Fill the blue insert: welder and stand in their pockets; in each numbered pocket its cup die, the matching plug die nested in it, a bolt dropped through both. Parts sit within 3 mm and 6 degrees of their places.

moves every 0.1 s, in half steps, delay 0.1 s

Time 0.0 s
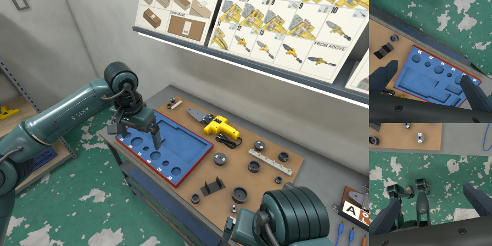C545 R532619271500600500591500459110e540580198 L463609340501600501409500542110e406580299

hold
R500494500 L500494500
R500482500e500482500 L500482500e500482500
R500464500e500464500 L500466500e498464501
R500452500e498454501 L500452500e502456499
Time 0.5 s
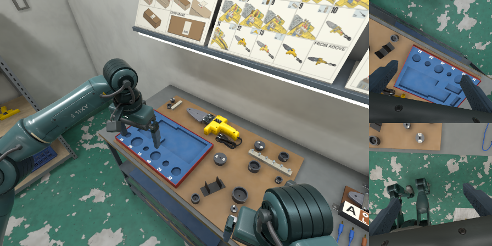C545 R532616271500600500591500459110e540579198 L464606340501600500409500542110e406579299

R500450500e498456501 L500450500e506460498
R500456500e498458501 L500456500e504460499
R500462500e500460500 L500462500e500460500
R500472500e503464498 L500472500e492458503
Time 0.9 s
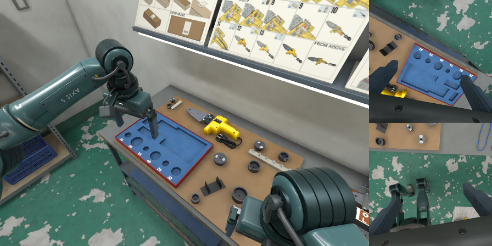C545 R532606271500600500591500459110e539569198 L463596340501600500409500542110e407569298

R500486500e504478499 L500486500e492472503
hold
hold
hold
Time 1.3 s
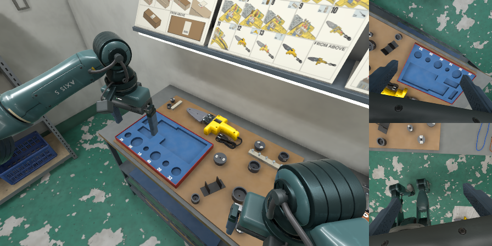C545 R532603271500600500591500459110e540564198 L463593340501600500409500542110e406563299

hold
hold
B502501494
B505503485
B509506474
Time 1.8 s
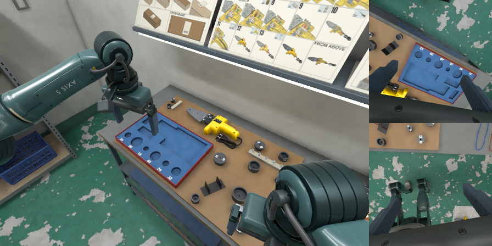C545 R533603270500600500591500458110e540564197 L465593340501600501410500543110e406564299

B513508463
B516509453
B519510445
B522512438
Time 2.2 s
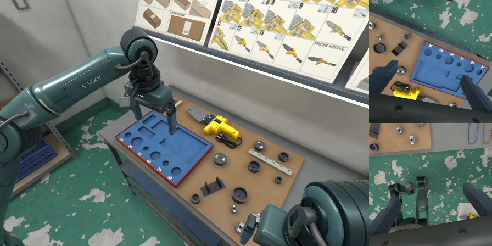C545 R537603265501600500586500449110e537564191 L477593342501600500414500552110e415564307

B524513432
B526514427
B527514424
B527514423
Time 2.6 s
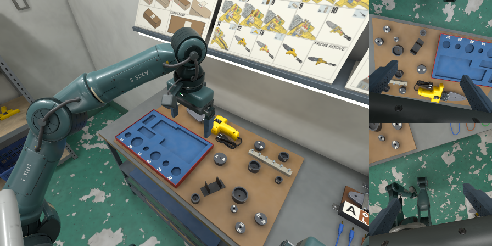C545 R546603251501600500571500430110e529564181 L505593340501600500429500570110e434564319

B527515423
B527515424
B526514427
B524512431
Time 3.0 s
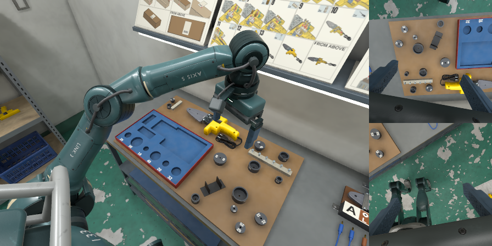C545 R551603236501600500553500415110e518564172 L532593332501600500447500585110e458564329

B522511437
B519511444
B516509454
B513507463
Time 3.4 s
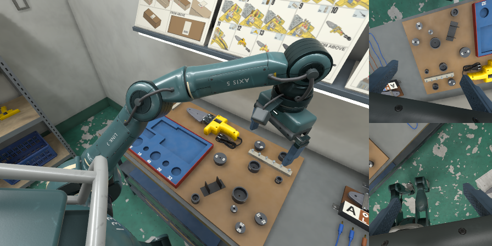C545 R553603223501600500537500407110e508564166 L552593321501600500464500593110e480564331

B509505473
B505504484
B502502494
hold
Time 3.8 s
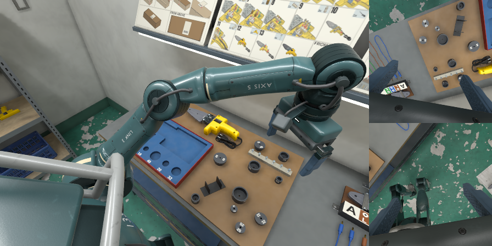C545 R553603218501600500530500405110e503564164 L558593316501600500470500596110e489564331

hold
hold
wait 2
L501502502
L503514512498496501500
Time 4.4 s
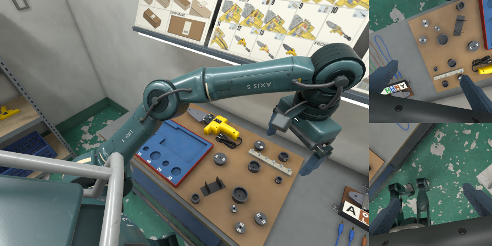C545 R553603219501600500530500405110e503564164 L558593316501600500470500596110e489564331

L506532527496488505500e509518530
L510552547496480508500e514532549
L511572563496472508500e515542565
L510590575494466509500e512556579
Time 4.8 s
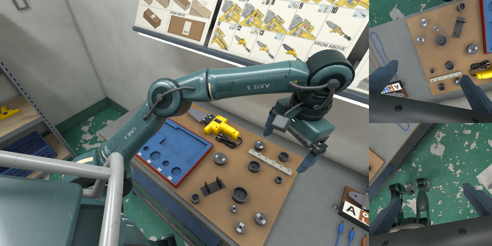C545 R553603219501600500530500405110e503564164 L559598320499600498465501594110e491567338

L506604588494460509500e509570588
L502614595496456508500e498580593
L495622603497450507500e486590597
L484622608501446504500e476596596
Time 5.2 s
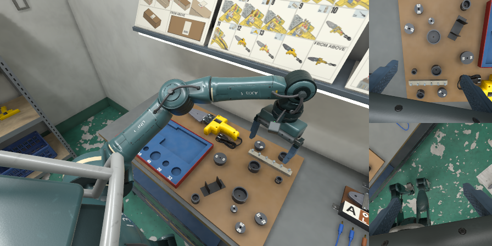C545 R553603219501600500530500405110e503564164 L561622340493599492437502578110e493582356

L475616609504446502500e463594588
L468608609506444498500e455588579
L462598608508444497500e445580569
L459582603511448498500e443572555
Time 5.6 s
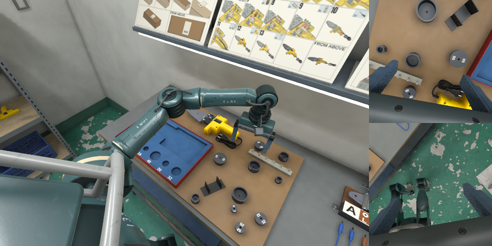C545 R553603219501600500530500405110e503564164 L556648364495599491411500545110e485602376

L458566591511456498500e444556543
L460552576511462498500e448544533
L469536557509472496500e461532524
L479518536506482498500e476518514
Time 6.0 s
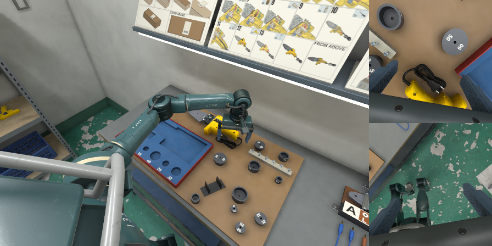C545 R553603219501600500530500405110e503564164 L547663385499600497401500511110e473616386

L490508517503492501500
hold
hold
hold
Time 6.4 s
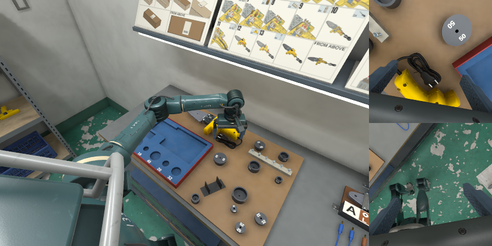C545 R553603219501600500530500405110e503564164 L545666390501600500400501503110e470618388

L499500503
L497500517
L493500536
L488500557
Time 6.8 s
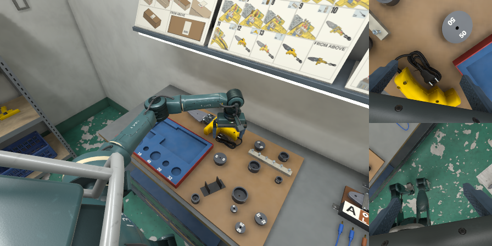C545 R553603219501600500530500405110e503564164 L544666392500600500400500503110e470618388

L485500573
L485500581
L485500581
L485500578502500499500
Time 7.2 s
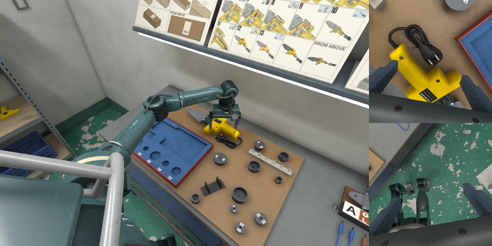C545 R553603219501600500530500405110e503564164 L541666408500600499400500503110e469618388

L485500573
L489500558
L493500539
L496500519
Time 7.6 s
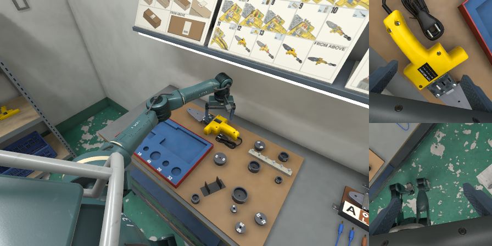C545 R553603219501600500530500405110e503564164 L538666423501600500400501503110e472617387

hold
hold
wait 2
L501516502
L504530502500502500500
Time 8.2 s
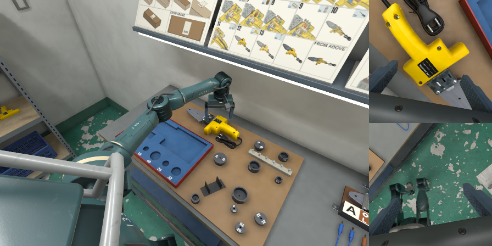C545 R553603219501600500530500405110e503564164 L538666424501600500400501503110e473617386

L504538502
L501538502500502500500
L500536500
L500534500
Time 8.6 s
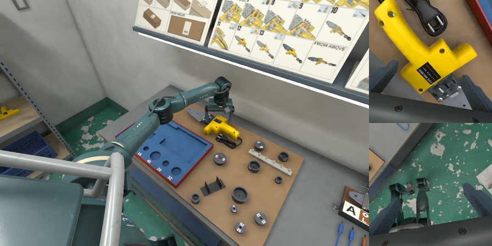C545 R553603219501600500530500405110e503564164 L538673425501600500400501504110e474620386

L500530500
L500526500
L502516499
hold
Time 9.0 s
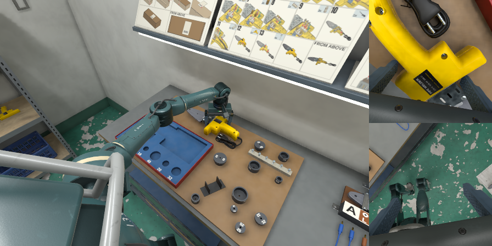C545 R553603219501600500530500405110e503564164 L538680425501600500400501504110e474623385

hold
hold
hold
L498500501500500500475
hold
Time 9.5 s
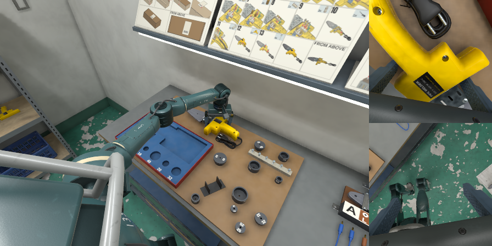C545 R553603219501600500530500405110e503564164 L538680424501600500400501505110e474623385

L500500500
hold
hold
hold
L500488500
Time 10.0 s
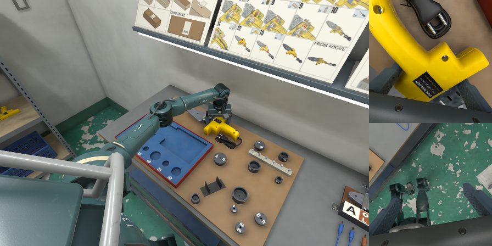C545 R553603219501600500530500405110e503564164 L538680425501600500400501504096e474623385

L502470499
L499442498
L496420498
L478416493
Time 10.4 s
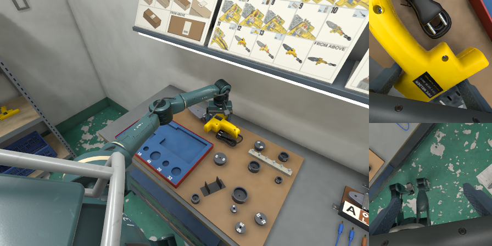C545 R553603219501600500530500405110e503564164 L538673424501600500400501505096e473621386

L449432482
L420458472
L405480468
L399492465498498501500
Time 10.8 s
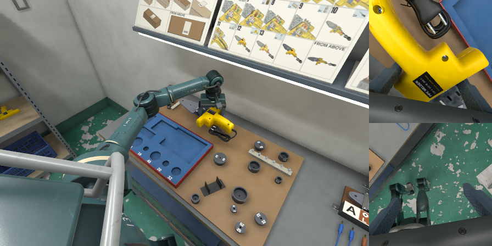C545 R553603219501600500530500405110e503564164 L528662421501600501400501505096e459617392

L399496462
L399496462
L398496463
L399496465
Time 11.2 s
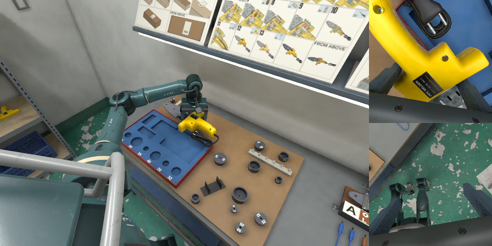C545 R553603219501600500530500405110e503564164 L504661412501600501400501504096e434618395

L399496465500498500500
L407506466
L419526470
L444538478e442504479
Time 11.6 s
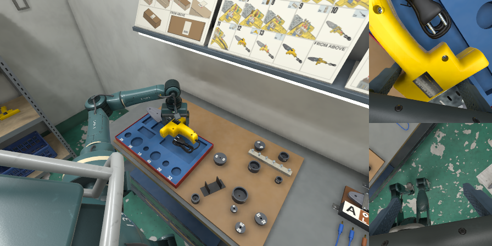C545 R553603219501600500530500405110e503564164 L483663405501600501400501503096e411618392

L472538490e471504489
L492526498e491502497
hold
L499498498
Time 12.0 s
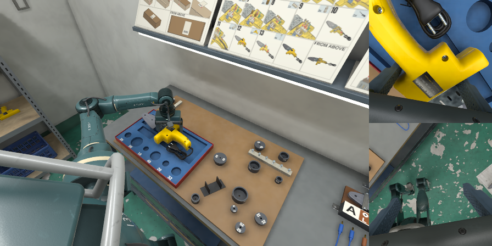C545 R553603219501600500530500405110e503564165 L477671403501600501400501503096e403618388

hold
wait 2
L503496501
L507498503
L509500503
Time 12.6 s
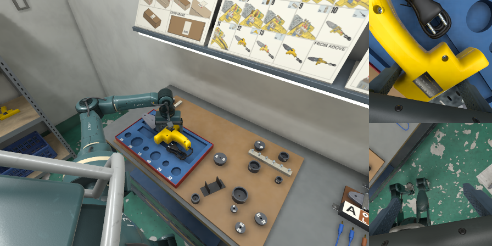C545 R553603219501600500530500405110e503564164 L477671403501600501400501503096e403618388

L509500503
L509500503
L509500503
L511500505
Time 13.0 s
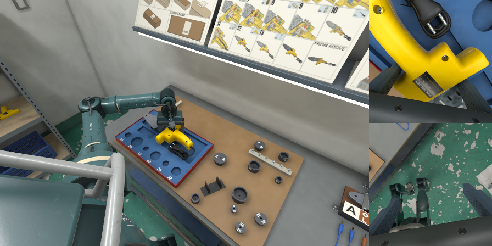C545 R553603219501600500530500405110e503564164 L479672404501600501400501503096e405618389

L511500505
L508500504500498500500
L508498504
L509498503
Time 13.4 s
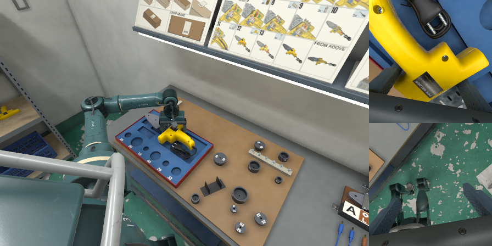C545 R553603219501600500530500405110e503564164 L482673405501600501400501502096e408618390

L508500502
L503504501
L500506500
L500508500
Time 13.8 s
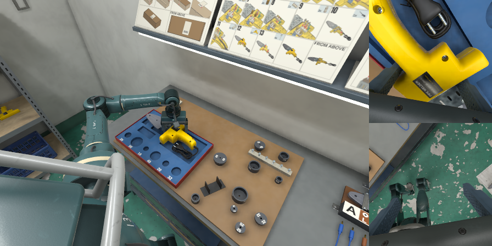C545 R553603219501600500530500405110e503564164 L483674406501600501400501502096e409618391

L500506500
L499506498
L499506498
L500506500
